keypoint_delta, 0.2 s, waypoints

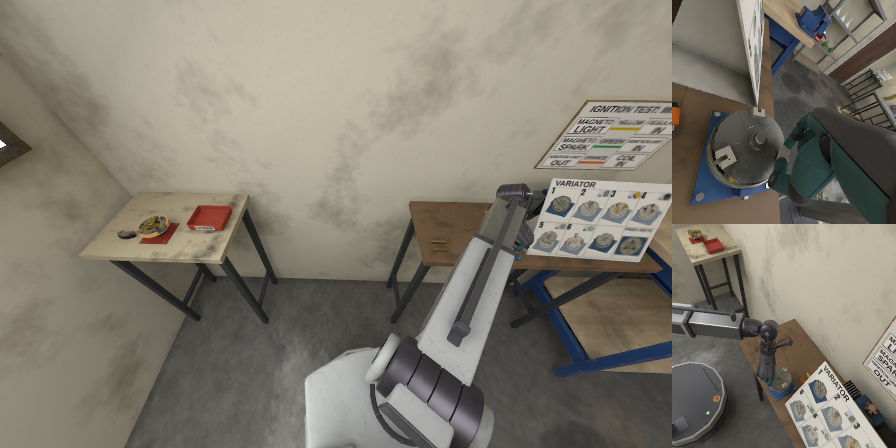R 643 689 492, -11 99 1, 81 9 -58, 1, tips 18 32 104, 18 62 105, 7 34 79, -8 29 71, -17 31 64. Base. Camera 760, 0 75 66, 100 0 0

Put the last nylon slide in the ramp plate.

R500502500503501498496500503t500500499i500498499m500501502r500500501l501501502
